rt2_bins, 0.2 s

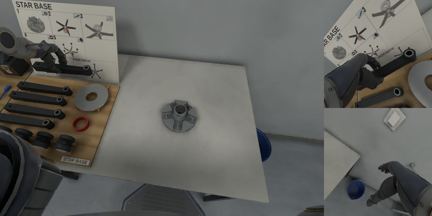R 463 -426 315, 0 0 -100, 100 0 0, 96, tips 15 -12 123, 21 106 124, 4 106 125, -13 107 122, -28 104 102. L 512 496 107, 0 1 -100, -100 -9 0, 19, tips 15 -31 124, 24 -64 125, 6 -65 124, -10 -43 56, -22 -42 51. Base. Head 9 58. Camera 101 11 572, 52 8 -85, 16 -99 0

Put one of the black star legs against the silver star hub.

0 128 128 128 128 128 128 0 128 128 128 128 128 128 128 128 128 128 128 128 128 128 128 130 84 130 128 128 145 243 128 128 128 128 128 128 128 128 128 128 128 128 128 128 128 128 128 128 128 128
